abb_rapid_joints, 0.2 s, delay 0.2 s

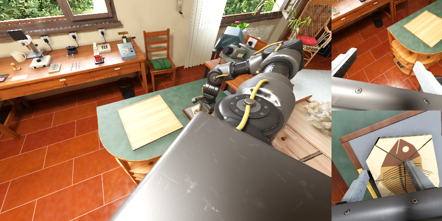R joints 79 98 -115 106 -55 -7 -144, 230 -625 52, -1 0 -100, 86 -52 -1, 73. L joints 98 59 -63 112 -65 14 -102, 555 237 483, 45 -67 -60, -89 -34 -30, 110. Torso joints 838. Base. Head -52 49. Camera 99 -62 691, 40 -52 -75, -79 -62 0
T_ROB_R: MoveAbsJ [78.9,97.8,-115.2,105.5,-55.2,-7.3,-143.9], vmax, fine, tool0;
T_ROB_R: g_MoveTo 72.9;
T_ROB_L: MoveAbsJ [97.8,59.2,-62.5,112.3,-65.2,14.5,-102.3], vmax, fine, tool0;
T_ROB_L: g_MoveTo 110.0;
Set_torso [837.7];
Set_base [0.0,0.0,0.0];
Set_head [-51.9,49.0];

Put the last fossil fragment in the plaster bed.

T_ROB_R: MoveAbsJ [83.0,103.1,-106.5,110.8,-68.3,-6.9,-142.6], vmax, fine, tool0;
Set_head [-51.8,48.9];
